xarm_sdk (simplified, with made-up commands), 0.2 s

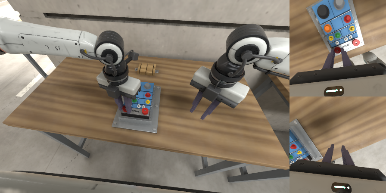R 390 -170 112, 0 0 -100, -61 -79 0, 32. L 396 111 87, 0 0 -100, -31 -95 0, 26. Base. Head 5 52. Camera 145 7 491, 62 6 -78, 10 -100 0
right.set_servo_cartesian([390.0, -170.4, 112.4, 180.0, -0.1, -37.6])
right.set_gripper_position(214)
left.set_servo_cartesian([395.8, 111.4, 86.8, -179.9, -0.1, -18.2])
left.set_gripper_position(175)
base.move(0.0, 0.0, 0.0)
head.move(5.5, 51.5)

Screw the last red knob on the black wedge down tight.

right.set_servo_cartesian([390.0, -170.6, 112.4, 180.0, -0.1, -37.6])
left.set_servo_cartesian([396.6, 113.4, 86.8, -179.9, -0.1, -45.7])
left.set_gripper_position(125)
base.move(0.1, 0.1, 0.0)
